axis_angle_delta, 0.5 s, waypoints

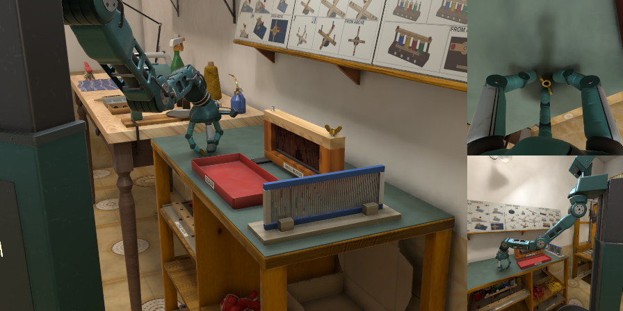R 651 108 14, 0 1 -100, -97 25 0, 33, tips 0 -26 151, 21 12 150, -21 12 151. Base. Camera -702 -752 481, 83 47 -29, 48 -87 -3

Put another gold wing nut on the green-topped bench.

position: -0.1 -0.3 3.1; rotation: -0.07 0.01 -1.00 0.2; gripper: 4.6; thumb: 0.0 -0.5 0.2; index: 0.6 0.4 0.2; middle: -0.7 0.4 0.2
base: 0.0 0.0 0.0
